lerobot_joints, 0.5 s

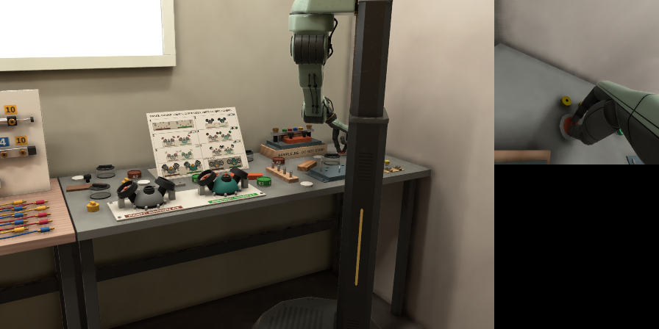R joints 90 44 49 -36 -83 75, -29 -706 24, 0 0 -100, -96 -28 0, 0, tips 19 42 149, 21 69 151, 8 52 85, -13 49 75. Torso joints 630. Base. Camera -72 1547 568, 22 -94 -27, -97 -23 0
{"j1.pos": 89.6, "j2.pos": 44.1, "j3.pos": 49.2, "j4.pos": -35.7, "j5.pos": -83.4, "j6.pos": 75.4, "grip.pos": 0, "thumb_x.pos": 19.1, "thumb_y.pos": 42.2, "thumb_z.pos": 149.1, "index_x.pos": 21.5, "index_y.pos": 68.9, "index_z.pos": 150.7, "middle_x.pos": 8.2, "middle_y.pos": 52.3, "middle_z.pos": 84.9, "ring_x.pos": -13.3, "ring_y.pos": 48.6, "ring_z.pos": 75.2, "t1.pos": 630.3, "forward.pos": 0.0, "left.pos": 0.0, "turn_left.pos": 0.0}

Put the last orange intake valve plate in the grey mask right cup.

{"j1.pos": 89.6, "j2.pos": 44.1, "j3.pos": 53.3, "j4.pos": -35.5, "j5.pos": -86.6, "j6.pos": 73.0, "grip.pos": 0, "thumb_x.pos": 20.4, "thumb_y.pos": 50.4, "thumb_z.pos": 147.2, "index_x.pos": 22.6, "index_y.pos": 62.0, "index_z.pos": 148.7, "middle_x.pos": 8.2, "middle_y.pos": 52.3, "middle_z.pos": 79.2, "ring_x.pos": -13.3, "ring_y.pos": 49.6, "ring_z.pos": 71.0, "t1.pos": 630.4, "forward.pos": -0.3, "left.pos": 0.0, "turn_left.pos": 0.0}
